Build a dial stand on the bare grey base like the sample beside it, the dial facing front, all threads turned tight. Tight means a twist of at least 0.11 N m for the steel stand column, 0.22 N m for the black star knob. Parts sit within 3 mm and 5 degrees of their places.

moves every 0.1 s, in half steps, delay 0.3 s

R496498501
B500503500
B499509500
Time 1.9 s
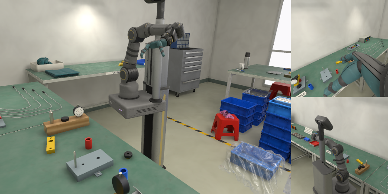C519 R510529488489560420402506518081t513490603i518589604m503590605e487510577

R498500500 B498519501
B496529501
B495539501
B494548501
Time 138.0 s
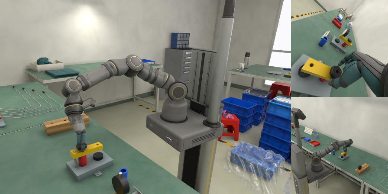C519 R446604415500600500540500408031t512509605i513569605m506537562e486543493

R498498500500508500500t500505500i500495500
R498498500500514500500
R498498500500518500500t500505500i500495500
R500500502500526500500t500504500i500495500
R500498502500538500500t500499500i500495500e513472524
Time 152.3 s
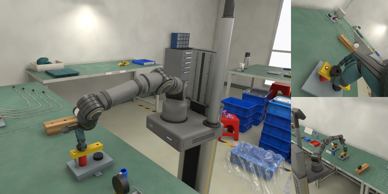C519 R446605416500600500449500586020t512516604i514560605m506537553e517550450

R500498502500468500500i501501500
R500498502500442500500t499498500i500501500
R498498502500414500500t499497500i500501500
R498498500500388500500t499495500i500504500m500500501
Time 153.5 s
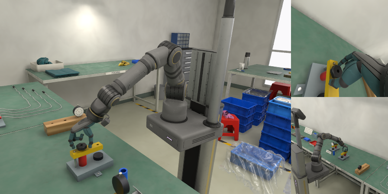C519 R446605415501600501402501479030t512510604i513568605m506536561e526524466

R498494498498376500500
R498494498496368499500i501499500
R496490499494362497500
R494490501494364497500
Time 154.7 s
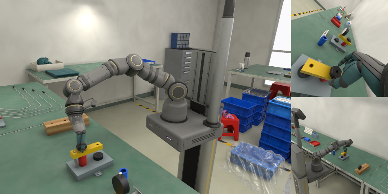C519 R446605415500600500537500407030t512510604i513568605m506536562e487542494

R502500502500508500500t501505500i500495500
R502498502500514500500i500495500
R500498500500518500500t500505500i500495500
R500498500500526500500t500504500i500495500
R498500500500538500500t500499500i500495500
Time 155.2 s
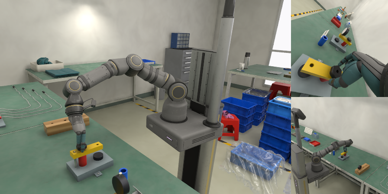C519 R446605415500600500537500407028t513511604i513566605m506536562e487542494

R500500500500562500500t500501500i500499500
R500500500500586500500t501507499i500495499m500500499
R500500502500610500500t502515498i501489498m500500497
R500500502500624500500t503518496i502485496
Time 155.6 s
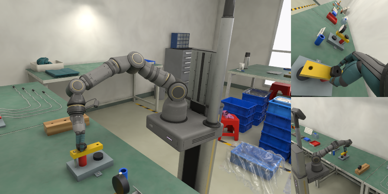C519 R446605415500600500525500403022t512514605i513561605m506536562e489539495

R500500502500626500500m500500497
R498500502500620502500t503517497i502483496m500500497
R498500502498614502500
R498498502498612502500m500500497
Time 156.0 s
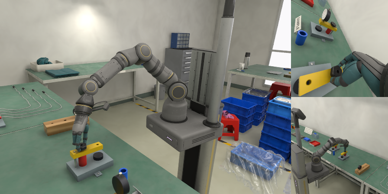C519 R446605415500600501474501403020t512516604i513561605m506536560e498528495

R498498502500612502500
R498498502502620502500
R498498502502628502500m500500498
R498496502501634504500
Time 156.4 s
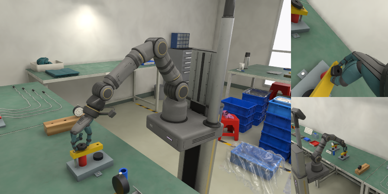C519 R446605415501600500422501438019t512517604i513561605m506537556e515520480

R500496502503638504500e520578408
R500498502504638502500t501516496m500501499
R502498502504636502500
R502498502502624502500
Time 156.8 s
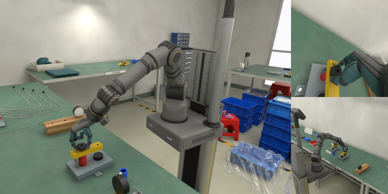C519 R446605415502600499400502499020t513517605i513561605m506537554e527525464

R504498501502606500500
R504500502500572500500
hold
R502498502
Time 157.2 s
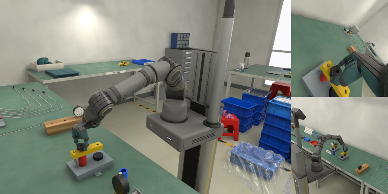C519 R446605416500600500425500566021t513516605i513560605m506538553e524540452

hold
hold
hold
R502498500500496500500t500509498i500491498
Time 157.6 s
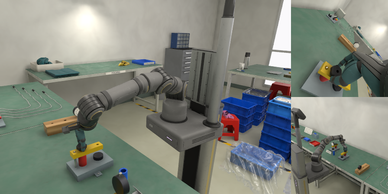C519 R446605416499600500449500586020t514516604i513560606m506538553e517550450

R502498500500492500500t501500500i500499500
R502498500500482500500t500499500i500501500
R500498502500468500500t500498500i501501500
R500498502500440500500t499498500i500501500
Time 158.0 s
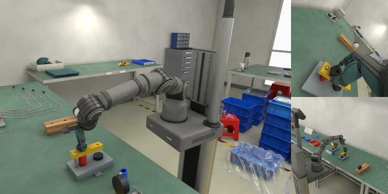C519 R446605416500600500449500586021t514516604i513561606m506538553e517550450

R498498502500414500500t499497500i500502500
R500498500500388500500t499495500i500506500m500499503
R500500500500372500500i500505500m500499506
R502500500500362500500m500499506
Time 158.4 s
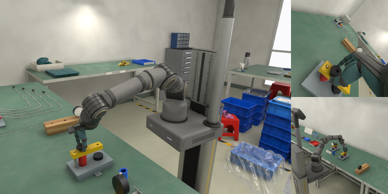C519 R446605415500600500433500574024t514514604i513563606m506538553e520545451

R502500500500360500500t500499500m500500505
R502500500500364500500m499500504
R500500500498370500500
R500500500498376500500
